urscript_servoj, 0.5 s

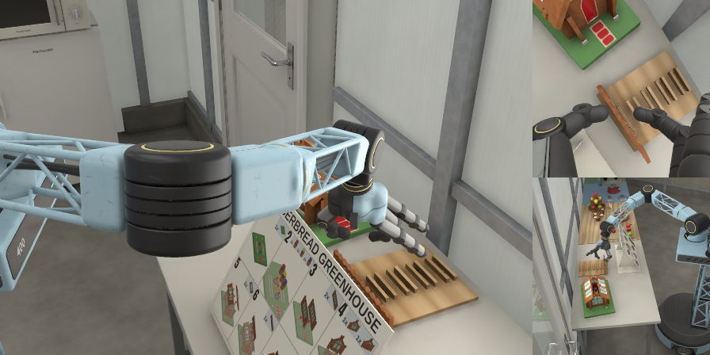R joints 39 79 73 102 101 -52 -106, 766 163 122, 14 31 -94, 96 -28 5, 37, tips 0 -31 158, 30 125 157, 0 29 160, -30 125 157. Torso joints 620. Camera 550 -838 879, 2 86 -52, 100 -4 -2
servoj([0.6846, 1.3778, 1.2773, 1.7736, 1.7569, -0.9035, -1.8544])
rq_move(193)
set_thumb([0.000, -0.031, 0.158])
set_index([0.030, 0.125, 0.157])
set_middle([0.000, 0.029, 0.160])
set_ring([-0.030, 0.125, 0.157])
set_torso([0.620])

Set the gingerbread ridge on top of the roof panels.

servoj([0.7236, 1.5266, 1.3353, 1.6219, 1.9067, -1.0781, -2.5937])
rq_move(192)
set_index([0.030, 0.125, 0.156])
set_ring([-0.030, 0.126, 0.157])
